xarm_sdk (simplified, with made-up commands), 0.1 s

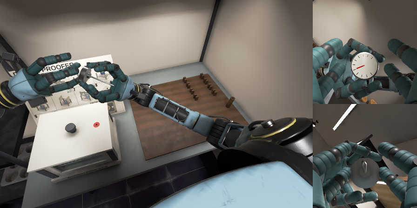R 445 -51 409, -3 66 75, 40 -68 61, 32, tips 18 -24 131, 19 24 131, -19 25 131, -19 -25 131. L 483 -20 422, -5 -99 12, -61 12 78, 54, tips 19 35 131, 19 -35 131, -19 -35 131, -19 35 131. Base. Head -32 52. Camera 118 -41 659, 53 -32 -79, -52 -85 0
right.set_servo_cartesian([444.6, -50.7, 408.7, 39.2, -13.9, -160.9])
right.set_gripper_position(241)
right.move_thumb(18.4, -24.0, 131.0)
right.move_index(18.6, 23.9, 131.4)
right.move_middle(-18.6, 25.4, 131.3)
right.move_ring(-18.6, -25.4, 131.3)
left.set_servo_cartesian([482.6, -20.3, 422.3, 81.5, -37.5, 2.5])
left.set_gripper_position(408)
left.move_thumb(18.6, 35.2, 131.1)
left.move_index(18.6, -34.7, 131.0)
left.move_middle(-18.6, -34.7, 131.1)
left.move_ring(-18.6, 34.7, 131.2)
base.move(0.0, 0.0, 0.0)
head.move(-31.6, 51.6)

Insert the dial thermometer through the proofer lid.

right.set_servo_cartesian([444.8, -49.8, 408.7, 39.3, -13.9, -160.9])
right.set_gripper_position(243)
right.move_thumb(18.5, -23.6, 131.0)
right.move_index(18.6, 24.2, 131.5)
right.move_middle(-18.6, -13.5, 112.3)
right.move_ring(-18.6, 13.6, 112.3)
left.set_servo_cartesian([477.8, -30.6, 420.7, 81.5, -37.5, 2.5])
left.set_gripper_position(412)
left.move_thumb(18.6, 35.6, 130.9)
left.move_index(18.6, -35.0, 131.0)
left.move_middle(-18.6, -35.0, 131.1)
left.move_ring(-18.6, 35.0, 131.2)
base.move(0.1, -0.2, 0.0)
head.move(-31.5, 51.6)
